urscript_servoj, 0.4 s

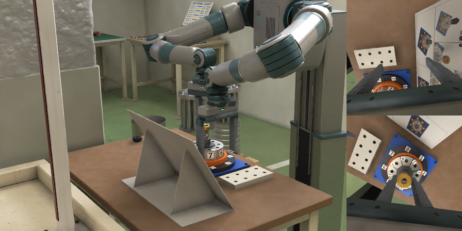R joints 72 15 -96 125 -111 92 73, 381 8 163, 0 0 -100, 62 -79 0, 43. L joints 83 49 -112 131 -113 72 -166, 424 226 138, 0 -1 -100, 95 30 0, 128. Torso joints 885. Base. Camera 1024 1689 725, -28 -92 -28, -95 30 -3
servoj([1.2487, 0.2613, -1.6728, 2.1898, -1.9313, 1.6009, 1.2712]) # right
rq_move(168) # right
servoj([1.4408, 0.8570, -1.9561, 2.2911, -1.9755, 1.2652, -2.8902]) # left
rq_move(0) # left
set_torso([0.885])
set_base([0.000, 0.000, 0.0000])

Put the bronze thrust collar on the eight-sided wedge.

servoj([1.2037, 0.2666, -1.7109, 2.1571, -1.9979, 1.5737, 1.2474]) # right
rq_move(188) # right
set_base([0.000, 0.000, -0.0001])
